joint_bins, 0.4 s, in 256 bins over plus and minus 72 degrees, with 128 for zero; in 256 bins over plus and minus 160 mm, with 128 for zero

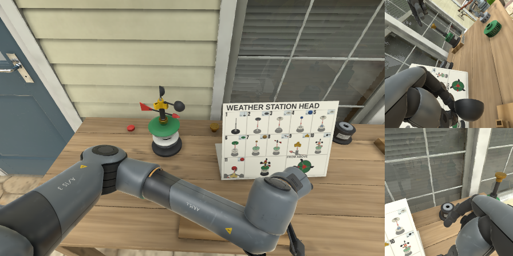R joints -10 64 38 106 74 -77 48, 497 -556 1082, 29 50 -82, 79 -61 -9, 31, tips 17 14 124, 26 78 125, 6 43 75, -13 40 66. L joints 62 16 -85 116 9 -74 55, 388 -224 935, 37 -5 -93, -49 84 -24, 0, tips 16 -38 123, 24 -55 124, 6 -44 68, -13 -41 60. Torso joints 643. Base. Head 5 44. Camera 132 6 1402, 72 6 -69, 8 -100 0

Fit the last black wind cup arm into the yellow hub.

128 128 128 128 128 128 128 82 128 128 128 128 128 128 128 128 128 128 128 128 132 145 149 146 149 121 115 0 128 125 127 127 132 127 128 128 126 128 127 126 128 128 128 128 128 128
